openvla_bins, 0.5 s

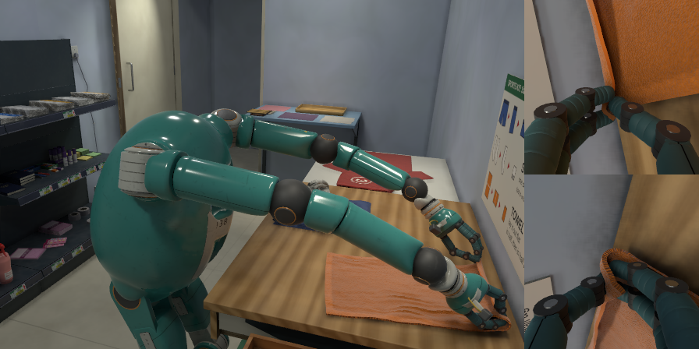R 511 305 917, 78 53 33, -60 78 18, 0, tips 0 -5 146, 12 5 147, -12 5 146. L 573 221 1143, 58 75 -31, -46 62 64, 0, tips 0 6 146, 12 -5 147, -12 -3 145. Base. Camera 1476, 3 -94 -33

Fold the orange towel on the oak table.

128 128 128 128 128 128 0 128 128 128 128 128 128 128 128 128 128 128 128 128 128 128 0 128 128 128 128 128 128 128 128 128 135 128 128
